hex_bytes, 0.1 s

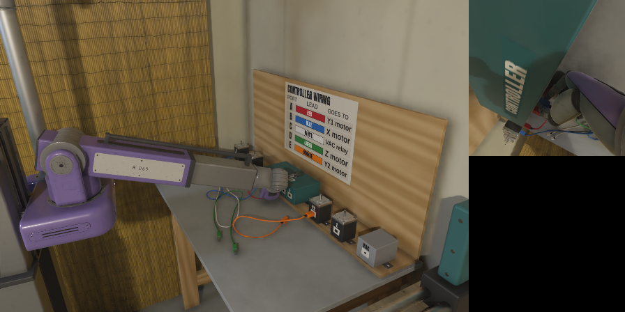R 115 671 1284, -16 2 99, 2 100 -1, 0, tips 14 37 121, 15 64 122, 7 33 70, -8 29 65, -17 31 57. Base. Camera 716, -2 39 92, 100 4 0

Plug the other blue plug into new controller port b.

800800800800800800FFF8027E37F5802822802800800800800800800800800800800800800
